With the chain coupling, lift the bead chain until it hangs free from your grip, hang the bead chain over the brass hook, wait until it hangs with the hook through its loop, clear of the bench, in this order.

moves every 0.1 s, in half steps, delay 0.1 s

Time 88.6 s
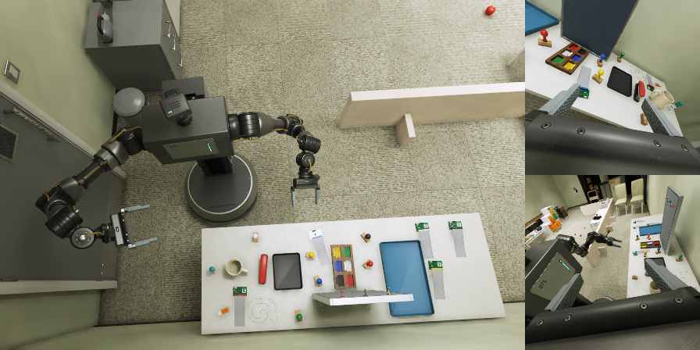C572 R398785302586541530531505405110e301795322 L545886339501541409404474487110e532893450

hold
R500496500 L500496500
R500484500e500484500 L500484500e500484500
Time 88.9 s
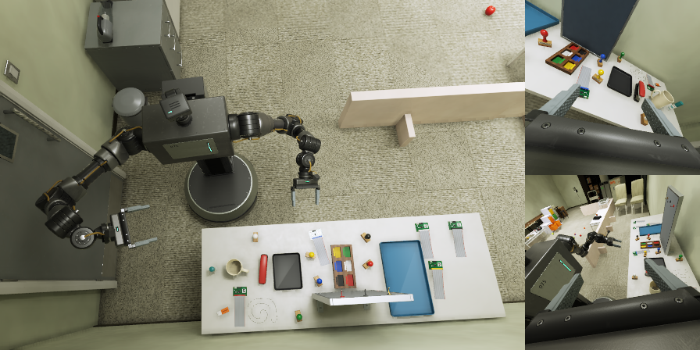C572 R398785302586541530531505405110e301795322 L545886339501541409404474487110e532893450

R500470500e500468500 L500468500e498468499
R499456502e500456500 L499456502e500456500
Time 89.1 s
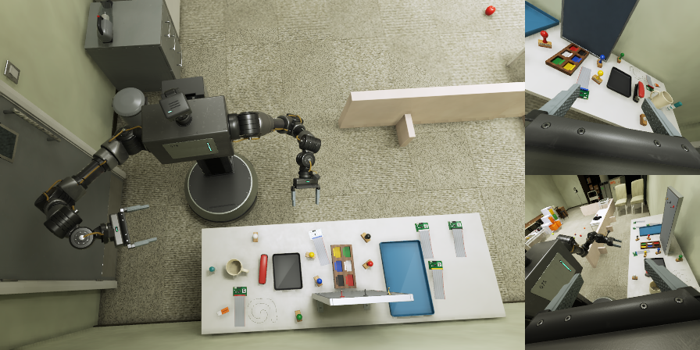C572 R398783302586541530531505405110e301793322 L546884339501541409404474487110e533892450

R499446502e502450501 L499446502e509450501
R499446502e503448502 L500446500e509450501
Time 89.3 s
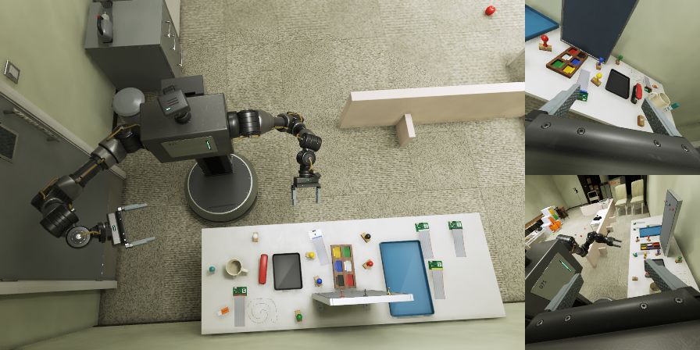C572 R398776302586541530531505405110e302786322 L545877340501541409404474487110e534884450

R500454500e502454501 L500454500e503454499
R501460498e500460500 L500460500e497458501
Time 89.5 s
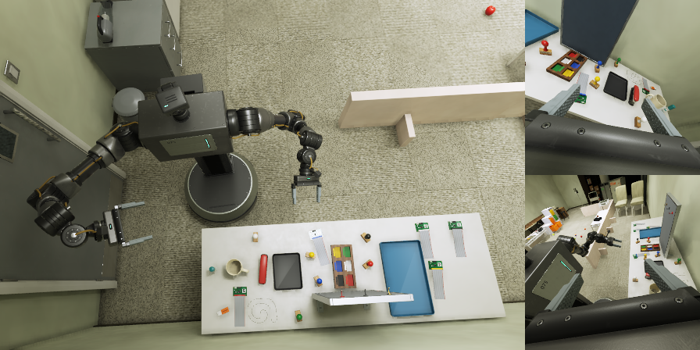C572 R398772302586541530531505405110e302783322 L545873340501541409404474487110e534881450

R501458498e500458500 L500458500e500458500
R500458500e500458500 L500458500e500458500
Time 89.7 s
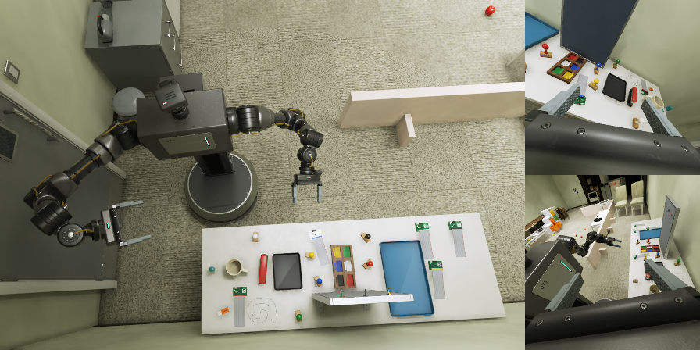C572 R398768302586541530531505405110e302779322 L545868339501541409404474487110e534877450

R499458502e500458500 L500458500e500458500
R499458502e500460500 L500460500e497458501
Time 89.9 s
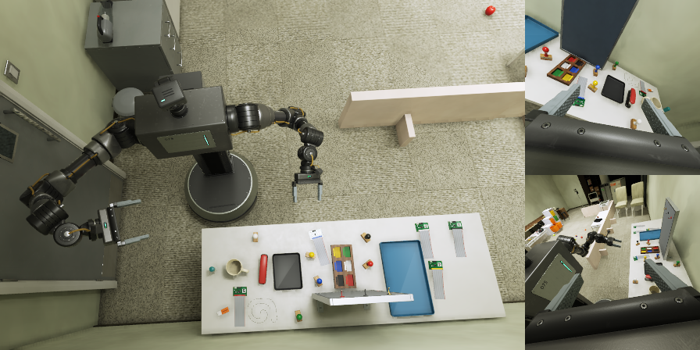C572 R398764302586541530531505405110e302774322 L545864339501541409404474487110e534873450

R500460500e498460499 L500462500e496460500
R500470500e497468498 L500470500e488466500
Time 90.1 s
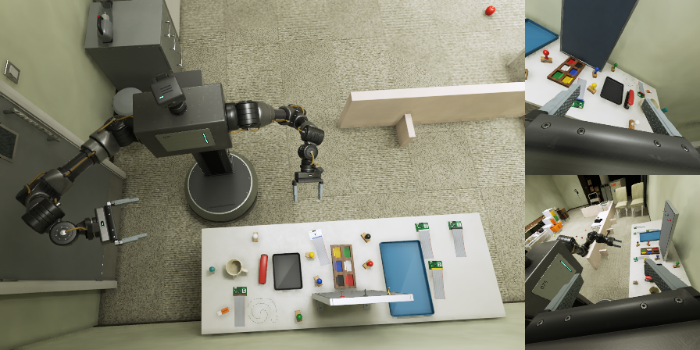C572 R398759302586541530531505405110e302770322 L545860339501541409404474487110e534868450

R500484500e497482498 L500482500e489480498
hold
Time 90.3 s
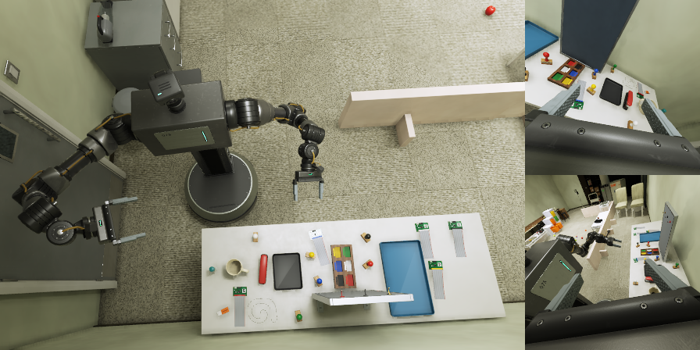C572 R398756302586541530531505405110e302766322 L546857339501541409404474487110e533864450

hold
hold
